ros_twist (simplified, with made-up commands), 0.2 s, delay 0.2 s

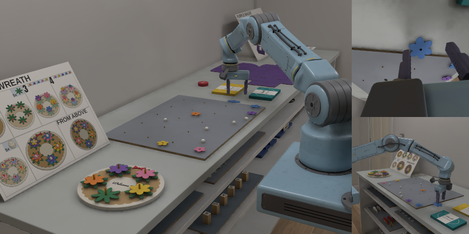R 558 -477 47, 0 1 -100, -95 -32 0, 59. Base. Camera -142 1138 563, 48 -81 -34, -86 -51 -3

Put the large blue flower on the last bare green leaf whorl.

twist: {linear: {x: 0.011, y: 0.046, z: -0.040}, angular: {x: 0.32, y: 0.00, z: -0.13}}
gripper: {position: 0.059}
cmd_vel: {linear: {x: 0.000, y: 0.000}, angular: {z: 0.00}}
